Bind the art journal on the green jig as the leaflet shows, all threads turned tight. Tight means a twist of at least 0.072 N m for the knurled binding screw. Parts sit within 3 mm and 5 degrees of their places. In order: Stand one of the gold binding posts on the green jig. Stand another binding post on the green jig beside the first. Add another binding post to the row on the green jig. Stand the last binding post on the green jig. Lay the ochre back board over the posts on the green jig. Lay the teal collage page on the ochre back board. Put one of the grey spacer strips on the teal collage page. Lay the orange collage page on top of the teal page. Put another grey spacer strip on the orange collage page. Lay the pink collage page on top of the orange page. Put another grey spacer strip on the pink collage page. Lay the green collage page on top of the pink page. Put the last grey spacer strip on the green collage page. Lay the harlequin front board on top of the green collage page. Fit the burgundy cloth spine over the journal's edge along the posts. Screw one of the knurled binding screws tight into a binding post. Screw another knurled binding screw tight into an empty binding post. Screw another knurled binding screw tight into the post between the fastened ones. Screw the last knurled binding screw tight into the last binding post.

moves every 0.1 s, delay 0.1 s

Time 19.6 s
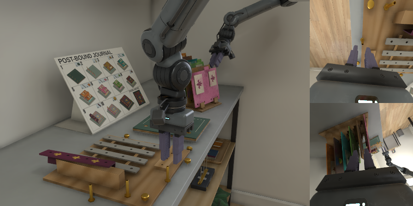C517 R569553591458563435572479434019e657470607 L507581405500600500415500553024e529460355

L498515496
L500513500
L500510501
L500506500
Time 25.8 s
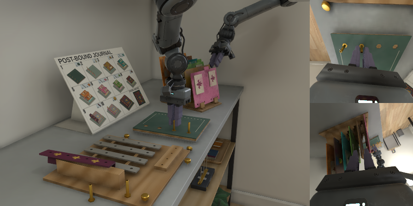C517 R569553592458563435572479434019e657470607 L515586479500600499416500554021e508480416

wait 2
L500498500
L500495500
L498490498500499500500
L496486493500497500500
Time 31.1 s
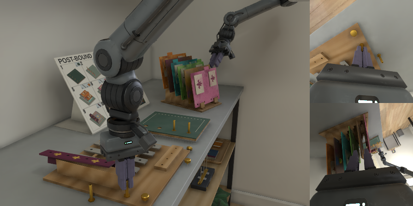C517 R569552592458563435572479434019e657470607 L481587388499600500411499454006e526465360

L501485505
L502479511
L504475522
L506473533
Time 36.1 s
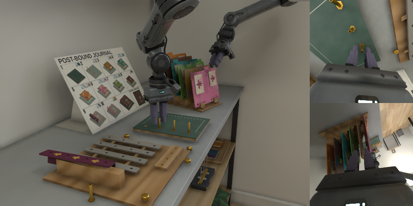C517 R569553592458563435572479434019e657470607 L501586485500600499412500452024e510482421

L500496500
L499491499
L496485494
L493480486500501500500
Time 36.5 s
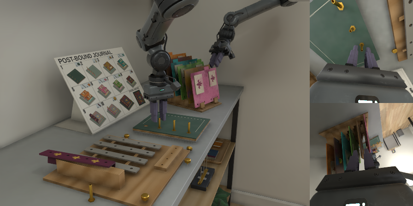C517 R569552592458563435572479434019e657470607 L500583485500600499412500452024e509482420

L487479473500503500500
L482480461500504500500e494481463
L477483451500505500500e496479458
L475487447500505500500
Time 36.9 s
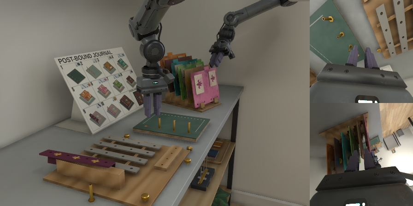C517 R569552592458563435572479434019e657470607 L494574471499600500410499456024e507475408

L475492445500505499500
L474495445500506499500
L473498445500506500500
L473499444500506500500
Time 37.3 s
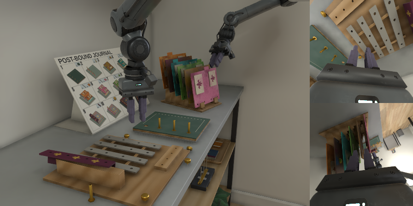C517 R569552592458563435572479434019e657470607 L482571446500600500407500465024e509468389

L474501444500505500500e509488473
L474502445500505500500
L473505445500506500500
L474509445500506500500
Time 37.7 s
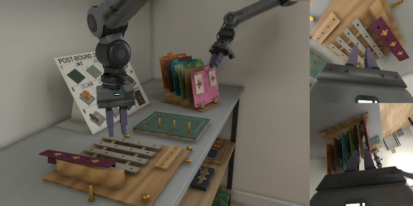C517 R569552592458563435572479434019e657469607 L471571421500600500404500473024e513464377

L477512449499505501500
L480513457499504501500
L485511469500503500500
L490506481
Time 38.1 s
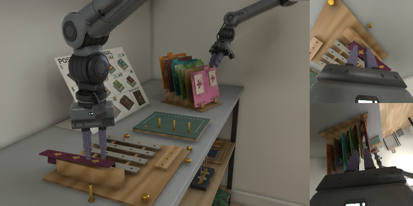C517 R569553591458563435572479434019e657470607 L461576400500600500402500480024e515464373

L495503491
hold
hold
hold
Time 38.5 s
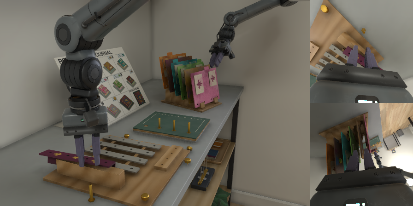C517 R569552592458563435572479434019e657470607 L459578397500600500402500481024e515465374

hold
L501498495
L502498489500499500500
L503505482500498501500
L504513479500498501500
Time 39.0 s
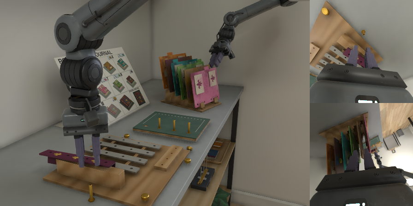C517 R569552592458563435572479434019e657470607 L460577394500600500402500480024e516465372

L504515483500498500500
L502514491
L501514496
L500515499
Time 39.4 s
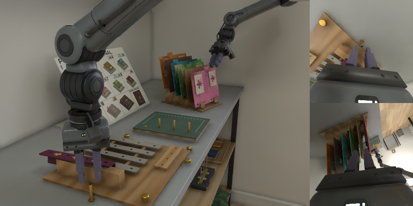C517 R568552591458563435572479434019e657470607 L461583387500600500403500477024e518467371

L500513500e497505508
L500510500
L500505500
hold
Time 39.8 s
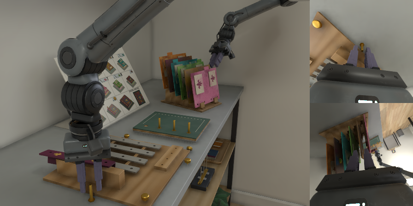C517 R569552592458563435572479434019e657470607 L461589387500600500403500478024e517470375

hold
L499500500500500500476
hold
L500500500
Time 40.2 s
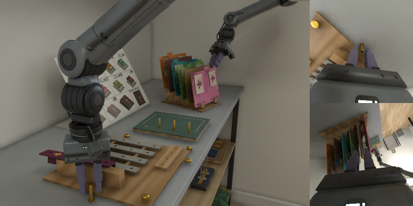C517 R569552592458563435572479434019e657470607 L461589387500600500403500477024e517471375

hold
hold
hold
hold
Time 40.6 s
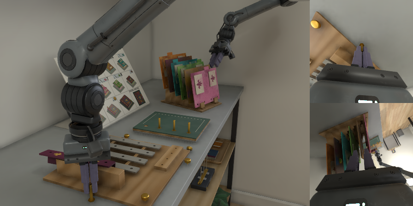C517 R569552592458563435572479434019e657470607 L461589387500600500403500477006e517471375

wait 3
R495498497 L500496500
R490496493 L500491501
R488496491 L501483503500499500500
R489497492 L503475508
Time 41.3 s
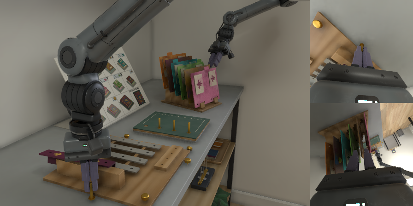C517 R566552590458563435572479434019e657470607 L461587387500600500403499477006e517469374

R491502492 L506468517500498500500
R493507491 L509462526500497500500
R494509491 L511459532500496499500
R495508492 L513458537500496499500
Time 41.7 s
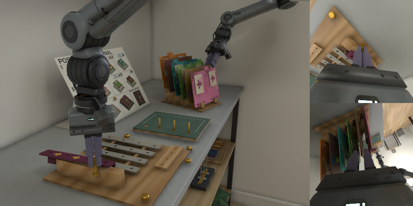C517 R562552586458563435572479434019e655473607 L464574395499600500403499474006e519462367

R495506493 L513463542500495499500
R497505495500500500481 L513470545500495499500e491489509
R498503498 L512480550500495499500e487494517
L512489554500494499500
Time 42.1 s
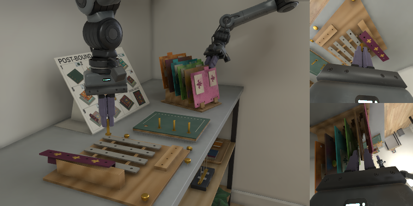C517 R560555583458563435572479434019e653477606 L469557413499600500405499467006e518456367

L513497558500494500500
R501500500 L513500559500495500500
L513500558500494500500
L512501558501494500500e484504542
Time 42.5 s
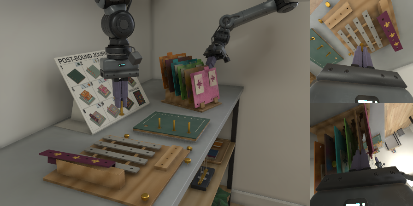C517 R560556583458563435572479434004e653477606 L475554438500600499409499459006e510459380

L512504557501495500500e485499545
L511507556500495500500e488502549
L510515554500495500500e493510549
L510522552500495500500
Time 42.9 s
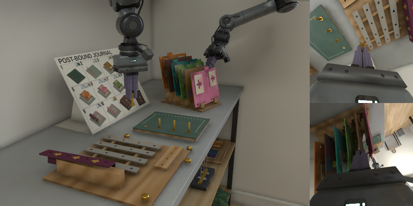C517 R560556583458563435572479434003e653477606 L480556463500600499413499451006e504460400

L511528550500495500500
L510532547501496500500
L509532541501497500500
L507529531500497501500
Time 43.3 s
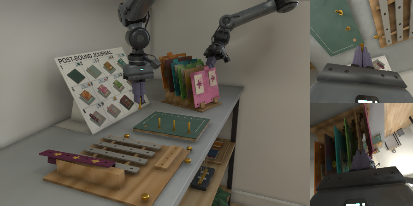C517 R560556583458563435572479434003e653477606 L484568486500600500416500445006e504469423

L504524516500498501500
L503519503500499500500
L501512496
L501506494
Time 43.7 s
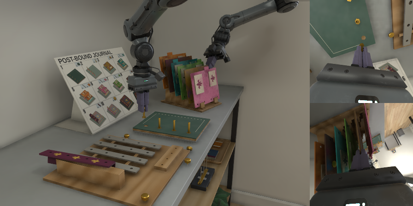C517 R560556583458563435572479434003e653477606 L486579494500600499418500442006e508476434

L500502495
hold
hold
hold
hold
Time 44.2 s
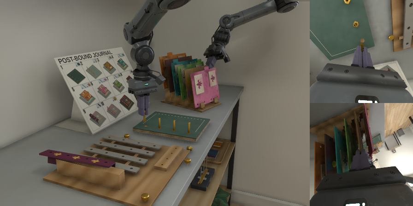C517 R560556583458563435572479434003e653477606 L487581492500600500418500442006e508476432

R499495501 L503505496500506500500
R498489502 L506509493500511500500
R496476504 L505509495501508500500
R493462505 L501506498
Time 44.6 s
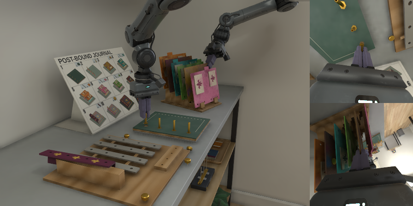C517 R560552583458563435572479434003e653476606 L488583491500600500413500451006e509477431

R491449508 L499504500
R491442509 L499503500
R491442509 L500502500
R491448507 L501501500
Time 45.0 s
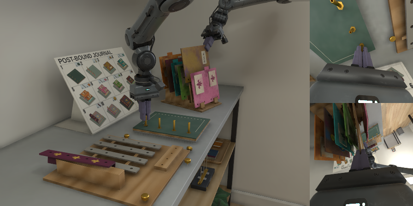C517 R556529587458563435572479434003e655466609 L488585490500600500413500452006e509478430

R494462505 L501501500
R496476503
R498489501
R499497500 L500501501
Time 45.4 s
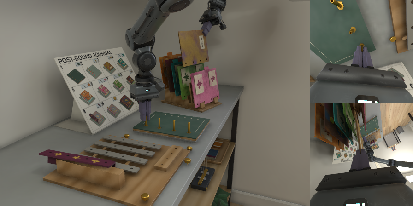C517 R554514589458563435572479434003e654461610 L488585490500600500413500451006e509478430

hold
R500500500 L500501500
L500501500500500500500
hold
hold
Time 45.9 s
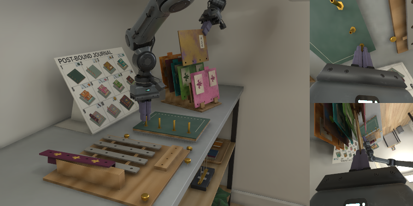C517 R554514589458563435572479434003e654461610 L488585490500600500412500452006e509478431

L500501500500500500518
hold
hold
hold
hold
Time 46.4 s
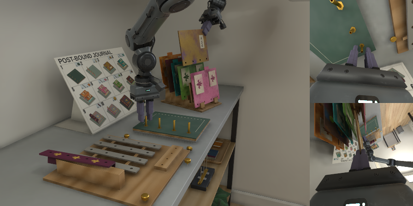C517 R554514589458563435572479434003e654461610 L488586490500600500412500452024e509479431

L500500500
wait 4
L500498500
L500494500
R500500496498501498500 L500490499500503500500
R499501489494503496500 L501485496500507500500
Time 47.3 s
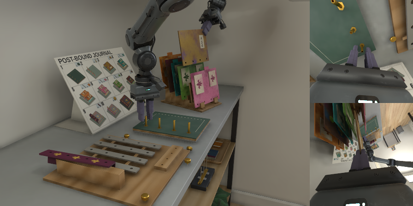C517 R554514589458563435572479434003e654461610 L488584490500600500412500452024e508477430

R498504478487506492500 L504484492500515500512
R497506465479509486500 L507485488500525500500
R496508455474510480500 L510488483500535500500
R495509448471510477500 L511490479500541500500
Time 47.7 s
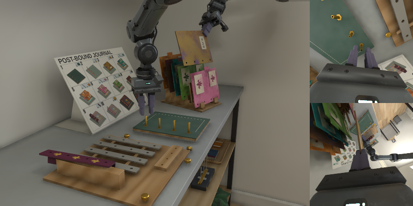C517 R553516579460556427561457434003e653466609 L490578487500600500404500474024e506473425

R492510445471512478500 L512492478500544500500e493482481
R488511446473514481500 L513492478500546500500e494481482
R484513447477517487500 L513492478499545500500e496483481
R479515447481520491500 L512492477499545500500e497484482
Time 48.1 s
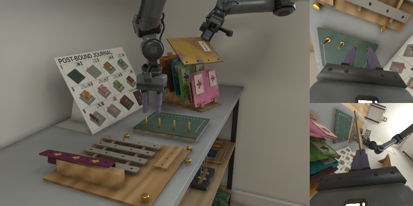C517 R549520555461534415529417453003e651483603 L496574478499600500408499540036e503466416

R477515448483522494500 L513493478500546499500e497482484
R475515449483522496500 L512493478500546499500
R475516451482522497500 L512492478500545500500
R477517451482522498500 L513492478500545500500
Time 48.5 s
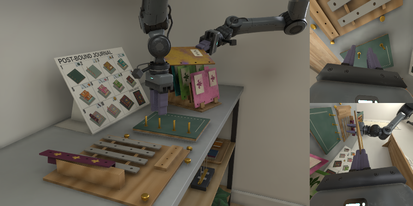C517 R538528529434515426505403476003e660509578 L502570467500600500464500593036e502456406

R483522456485520499500 L512493479500543500500e500484486
R492530465488519500500 L511493481500540500500e501487487
R502540476493518500500 L508494486500532500500e503497484
R513549485498516499500 L506497490500521500500e503502487
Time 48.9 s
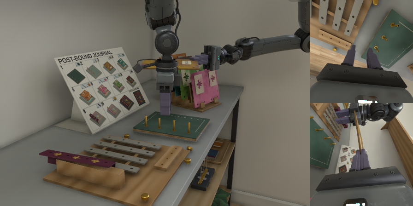C517 R532537513417502445500400496003e664519557 L507567459499600500520500598036e502452401

R519553491501515499500 L504499495500512500500e501500495
R519553493502514499500 Le500499498
R515548491502511499500
R508541491502507500500
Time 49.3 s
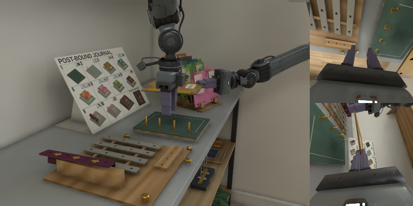C517 R539559508406503466498400497003e672520538 L509566456499600500541500591036e503452397

R503531492501504500500
R500518494
R499509496
L500500500
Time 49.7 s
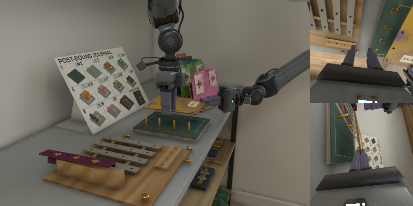C517 R541573504404504473497400496003e669522532 L508566456499600500540500592036e503452397

R499500500
hold
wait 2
R498501497
R495504493
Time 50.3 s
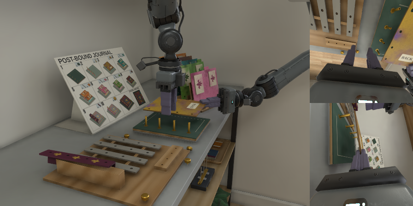C517 R541574504404504473497400496003e669522531 L509566456499600500540500592036e503452397

R493506489500500501500
R493507489
R496507493
R498504497
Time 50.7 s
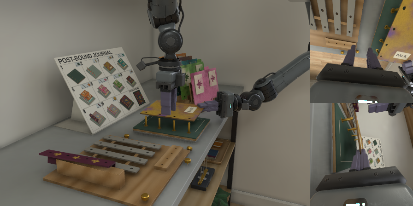C517 R538577500404503473498400496003e665524529 L508566456499600500540500592036e503452397

R500502499
hold
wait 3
R500501500500499500500
R500503500
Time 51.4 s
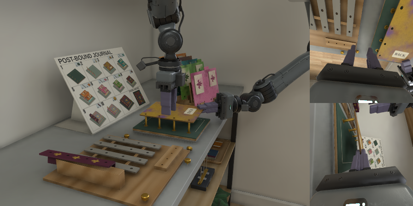C517 R538578499404503473498400496003e664524529 L509566456499600500540500592036e503452397

R500503500
R499502500
R500501499
hold
